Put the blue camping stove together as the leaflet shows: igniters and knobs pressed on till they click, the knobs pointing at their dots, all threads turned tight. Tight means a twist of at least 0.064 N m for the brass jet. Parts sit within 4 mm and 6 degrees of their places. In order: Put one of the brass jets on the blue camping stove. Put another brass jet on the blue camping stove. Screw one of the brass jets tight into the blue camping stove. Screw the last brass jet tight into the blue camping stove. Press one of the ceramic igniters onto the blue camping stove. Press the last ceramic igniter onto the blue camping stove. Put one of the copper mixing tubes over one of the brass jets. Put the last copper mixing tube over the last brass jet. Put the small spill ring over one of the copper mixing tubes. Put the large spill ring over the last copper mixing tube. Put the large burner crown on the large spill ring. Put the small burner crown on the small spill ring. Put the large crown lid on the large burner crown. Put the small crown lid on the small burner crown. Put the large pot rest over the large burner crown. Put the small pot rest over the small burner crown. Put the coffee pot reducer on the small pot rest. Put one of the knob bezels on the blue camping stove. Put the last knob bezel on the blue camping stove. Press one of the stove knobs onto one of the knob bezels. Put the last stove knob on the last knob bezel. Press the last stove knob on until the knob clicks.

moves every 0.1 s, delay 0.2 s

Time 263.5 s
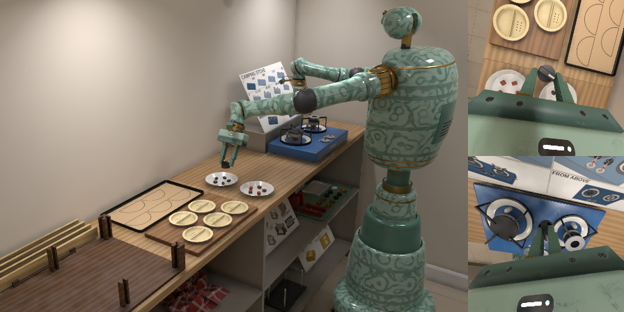C521 R583661836501600499514500599010e654618838 L499673686476588459414500551034e569603668

R507500497500487500500 L508495509500512500500
R512500495500479500500 L514495516500521500500
R516499493500472500500 L518498522500528500500
R518499491500467500500 L522500527500533500500
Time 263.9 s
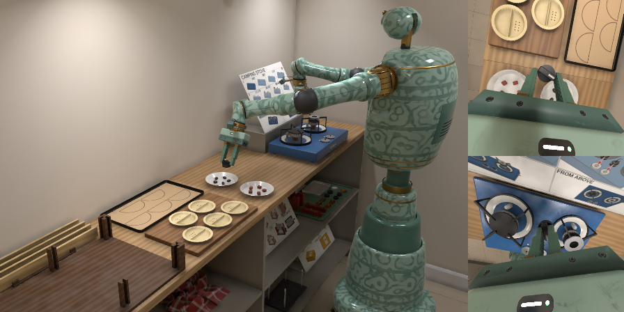C521 R584661835501600499506500600010e655619839 L500672687473588461418500558034e570602666

R519500491500463500500 L525500529500536500500
R520500491501462500500 L527500531500539500500
R520499491501462500500 L527500532500539500500
R520500490500462499500 L528500532500539499500
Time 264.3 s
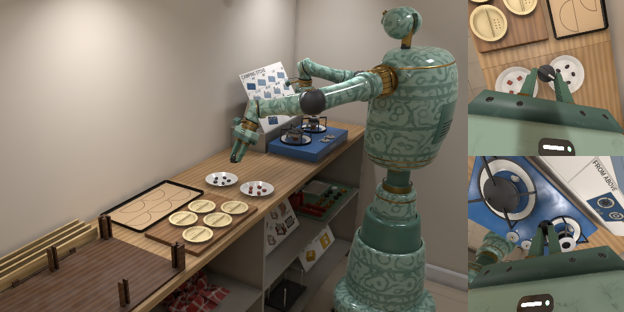C521 R591661832500600500461500592010e660623843 L508671698458588477452500588034e575601657

R520500490500462499500e512503510 L528500532501539499500
R519500490500463499500e512499512 L528500531501538499500
R520500491500462500500e512499512 L529500532500539500500
R520500491500462500500e512498511 L530500532500539500500
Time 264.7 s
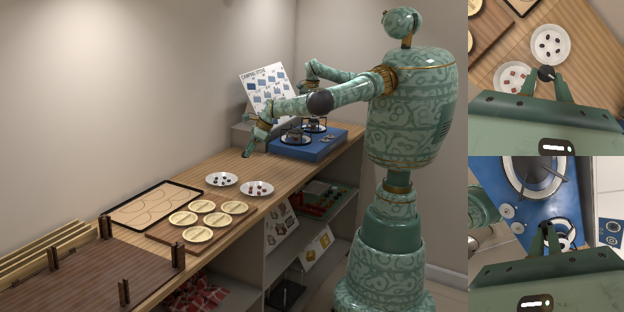C521 R599661828500600500418500558010e665626847 L519672712453588503507500600034e580599651

R520500491500462499500 L530500531500539500500
R519499490500461499500e511500508 L531499531500539500500
R519501490500462500500e511502507 L532500530500538500500
R519503491500462500500e511505506 L532500530500538499500
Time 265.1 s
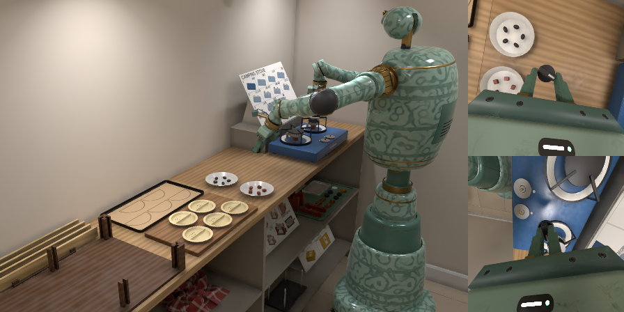C521 R607661824500600500400500506010e671626852 L531671725462588528559500581034e582598648

R520505491500462499500e511505505 L532500530500539499500
R520509491500462499500e512509502 L532499529500539500500
R518515491500464500500e513513500 L532499528500539500500
R516525492500468500500e515520497 L533499527500539500500
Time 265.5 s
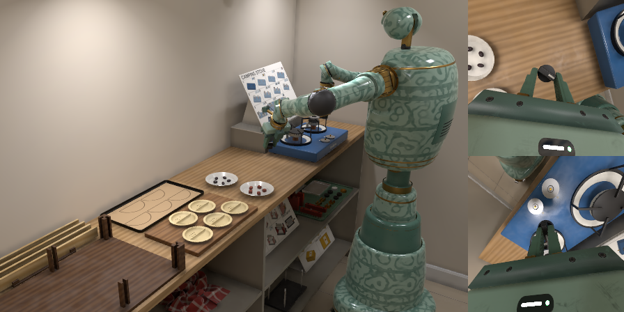C521 R616662820500600500412500452010e675628854 L545672738483588543593499538034e580599651

R513531494500476499500e515526491 L531499526500538500500
R508529496500486499500e513526488 L529499524500536501500
R503521498500495500500e509519490 L525500520500531501500
R500511499500499501500e504510495 L520500515500524500500
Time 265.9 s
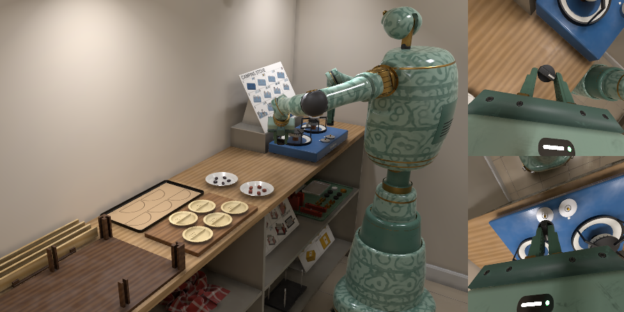C521 R622672817501600500442500418010e681636853 L558671749509588546599499483034e574602658

L514500510500517500500e492501516
L508500505500509500500
hold
hold
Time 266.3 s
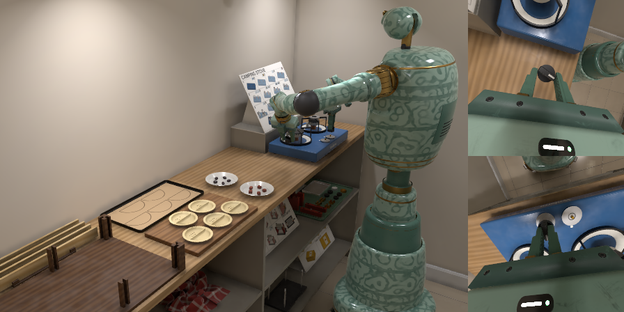C521 R623678817501600500446500416010e684641850 L566672756524588540586500449034e570604666

hold
R501506500
R501512500
R501513500
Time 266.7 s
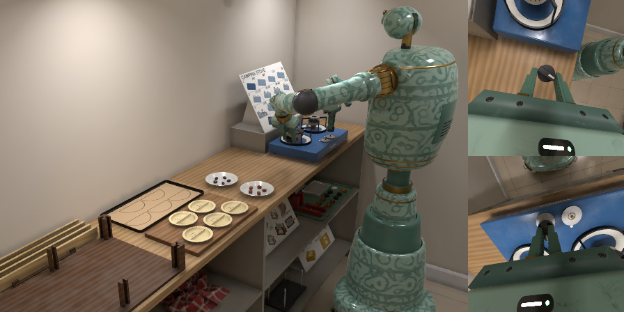C521 R623678817500600500446500416010e684641850 L567672757525588540585500447034e569604667

R500511500
R500510500
R500508500
R501508500
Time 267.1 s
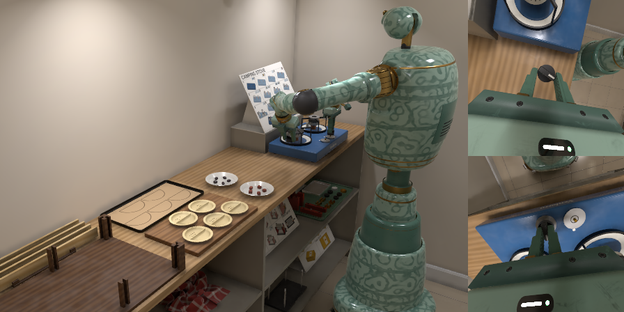C521 R623683817501600500446500416010e685644848 L567672757525588540585500447034e569604667

R501508500
R501511500
R501514500500500499500
R500514500
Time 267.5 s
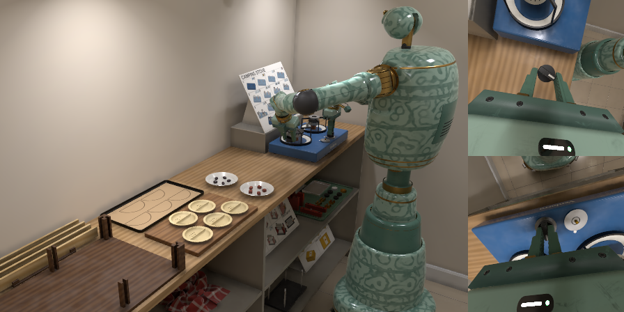C521 R623685817500600500446500416010e686646847 L567671757525588540585500447034e569604667

L499500501
hold
hold
R501506500
R501500500e501502500
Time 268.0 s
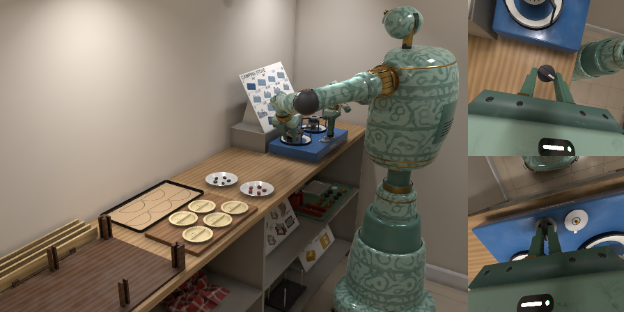C521 R623685817501600500446500416010e686646847 L567671757525588540585500447034e569604667

R501498500e500502499
hold
hold
hold
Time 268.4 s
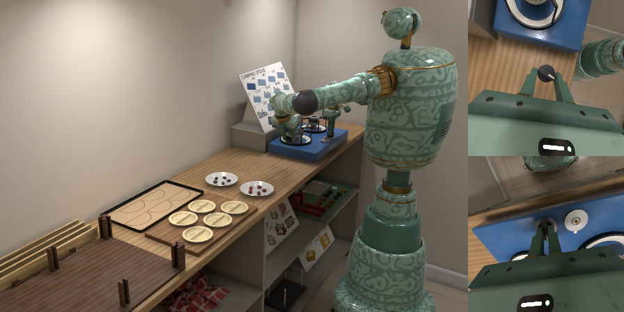C521 R623685817501600500446500416010e686646847 L567672757525588540585500447034e569604667

R500498500500499500513
hold
R501498500500500500500
hold
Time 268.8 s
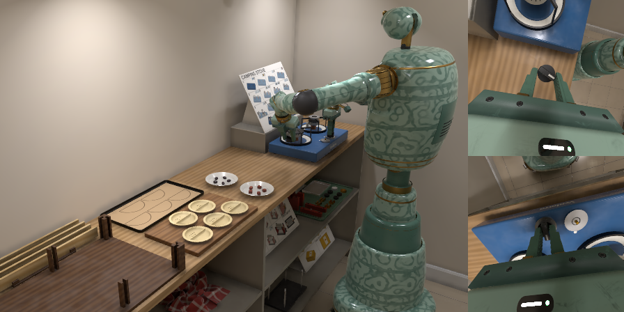C521 R623685817501600500447500415023e686646846 L567671757525588540585500447034e569604667

R500499500 L501500501500501500500
R500492500 L505500504500506500500
R501483500 L510500508500514500500
R501470501500501500500 L518499513500524500500
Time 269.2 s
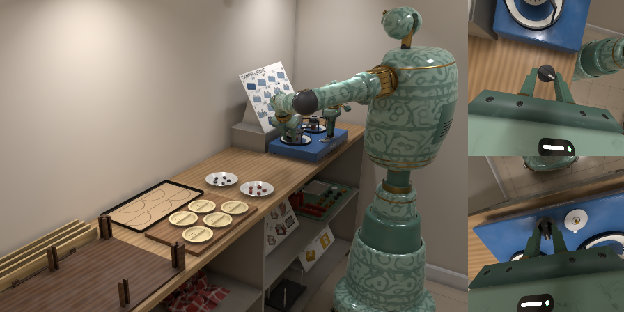C521 R623684817501600500447500415023e686646847 L567672757526588539584500446034e569604667

R501459503500503500500 L524499518499531500500
R504451511500511500500 L527500521499536500500
R507449521500521500500 L529500523500540500500e489505550
R509458529499530500500 L529499523500541500500e492504553
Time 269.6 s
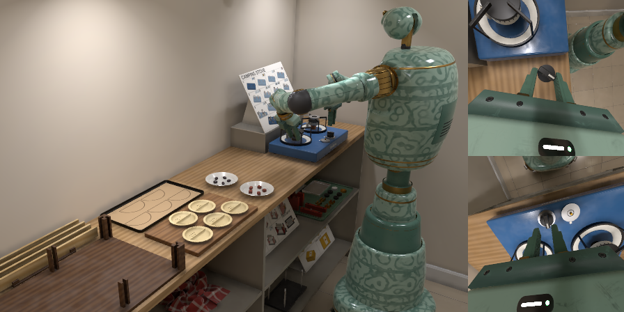C521 R623670818500600500444500417023e682637853 L575672763538588527559499419034e566606676

R511472534499535499500 L528499522500541501500e496504555
R511485536499537499500 L527500522500541501500e500503557
R511492537500538500540 L526500522500540500500e504501558
R511496537500538500540 L526499522500540500500
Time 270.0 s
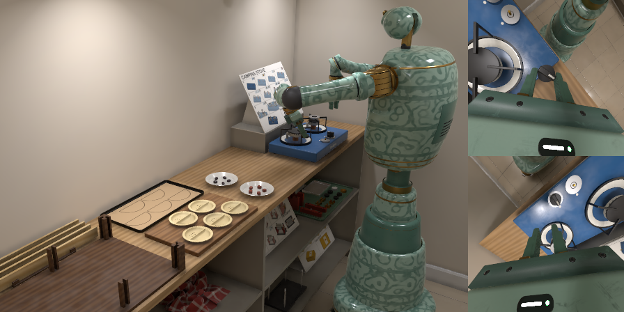C521 R627655830501600500414500450023e686619864 L587672773547588501503499400034e562608698

R511498537500538500538 L525499522500541500500
R511499537500538500500e522493507 L524499523500541500500
R511500537500538500500 L524500523500541500500
R511500536500538500500 L524500523500541501500
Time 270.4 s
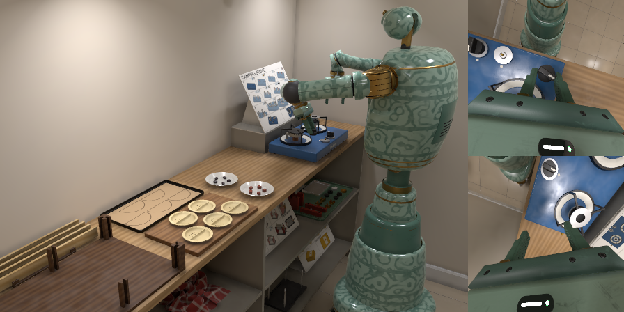C521 R631654846500600499400500503069e696613869 L597671782540588474446500416034e565609723

R511500536500537500500 L523500523500541501500
R510499533500534500500 L522500524501541500500
R509499529500530499500 L521501525501540500500
R507499522501523499500 L520506524500538500500
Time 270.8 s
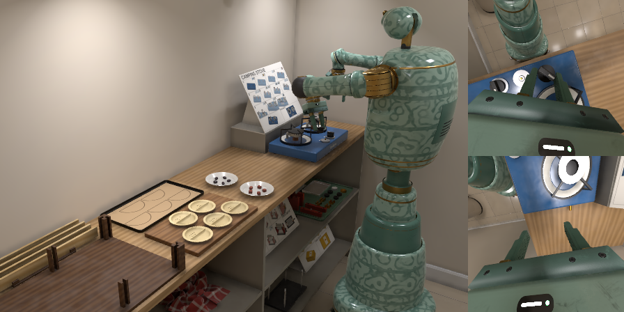C521 R635654861500600499416501554069e705610872 L606672792518588456408500461034e576609746

R504499514501514500500 L518511521500533501500
R502500506500507500500 L513516514501522500500
R501500501 L505517506501509500500
L500512501501502500500
